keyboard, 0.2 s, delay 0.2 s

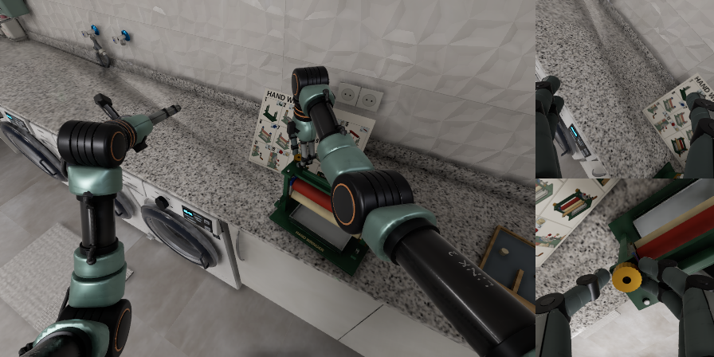R 95 521 541, -1 100 0, 38 0 -92, 31, tips 0 -25 146, 12 22 146, -12 24 146. L -287 373 500, -7 49 87, 87 -40 29, 126, tips 0 75 145, 12 -74 147, -12 -74 147. Base. Head 0 49. Camera 757, 0 75 66, 100 0 0

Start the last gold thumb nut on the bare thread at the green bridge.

R> r5 z3 index 0 1 0 L> thumb 0 -4 0 index 0 5 0 middle 0 5 0
